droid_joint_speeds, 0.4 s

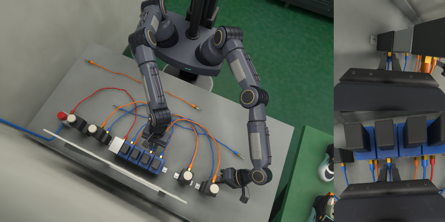R joints -26 74 11 40 -45 62 45, 678 96 98, 39 0 -92, -1 -100 0, 13. L joints 34 74 20 18 12 80 -27, 693 401 46, 38 -63 -67, -1 -73 68, 12. Torso joints 524. Base. Camera 812 226 1060, -32 -15 -94, -43 90 0

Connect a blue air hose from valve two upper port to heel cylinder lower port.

[0.00, 0.02, 0.00, -0.03, 0.00, 0.01, -0.01, 1.00, -0.13, 0.30, -0.02, -0.65, -0.02, 0.31, 0.08, 1.00, 0.000, -0.001, 0.000, 0.003]
